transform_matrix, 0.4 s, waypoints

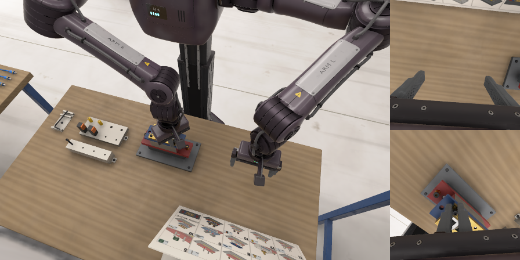R 403 88 150, 0 -1 -100, 75 -66 0, 9. L 423 362 172, 0 0 -100, 1 -100 0, 110. Base. Camera 709 287 857, -46 -18 -87, -31 95 -3
right matrix: 0.656 0.755 -0.001 0.403 0.754 -0.656 -0.005 0.088 -0.004 0.003 -1.000 0.150; gripper: 0.009
left matrix: 1.000 0.006 -0.001 0.423 0.006 -1.000 -0.001 0.362 -0.001 0.001 -1.000 0.172; gripper: 0.110
base: 0.000 0.000 0.000

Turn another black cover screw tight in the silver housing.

right matrix: 0.612 0.791 0.005 0.403 0.791 -0.612 -0.001 0.088 0.002 0.005 -1.000 0.151; gripper: 0.000
